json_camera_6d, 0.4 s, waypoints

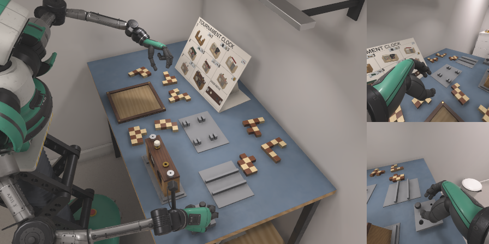R 60 292 1148, 9 7 99, 99 11 -10, 38, tips 15 20 124, 24 73 126, 6 73 125, -10 40 66, -22 40 59. L -98 -248 1525, 19 97 11, -97 17 20, 41, tips 14 -19 125, 24 -75 126, 6 -74 125, -10 -40 66, -21 -39 59. Base. Camera 1096, 0 -71 -70
{"right": {"position": [0.060, 0.292, 1.148], "rotation": [0.112, -0.992, 0.058, 0.989, 0.106, -0.100], "gripper": 0.038, "thumb": [0.015, 0.020, 0.124], "index": [0.024, 0.073, 0.126], "middle": [0.006, 0.073, 0.125], "ring": [-0.010, 0.040, 0.066], "little": [-0.022, 0.040, 0.059]}, "left": {"position": [-0.098, -0.248, 1.525], "rotation": [-0.171, 0.146, -0.974, -0.966, 0.168, 0.195], "gripper": 0.041, "thumb": [0.014, -0.019, 0.125], "index": [0.024, -0.075, 0.126], "middle": [0.006, -0.074, 0.125], "ring": [-0.010, -0.040, 0.066], "little": [-0.021, -0.039, 0.059]}, "base": [0.000, 0.000, 0.000]}

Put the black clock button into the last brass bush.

{"right": {"position": [0.067, 0.295, 1.201], "rotation": [0.105, -0.992, 0.066, 0.989, 0.098, -0.107], "gripper": 0.038, "thumb": [0.015, 0.020, 0.124], "index": [0.023, 0.073, 0.126], "middle": [0.006, 0.073, 0.125], "ring": [-0.010, 0.040, 0.066], "little": [-0.021, 0.039, 0.058]}, "left": {"position": [-0.098, -0.248, 1.525], "rotation": [-0.171, 0.146, -0.974, -0.966, 0.168, 0.195], "gripper": 0.041, "thumb": [0.015, -0.019, 0.125], "index": [0.024, -0.075, 0.126], "middle": [0.006, -0.075, 0.125], "ring": [-0.010, -0.040, 0.066], "little": [-0.021, -0.040, 0.059]}, "base": [0.000, 0.000, 0.000]}
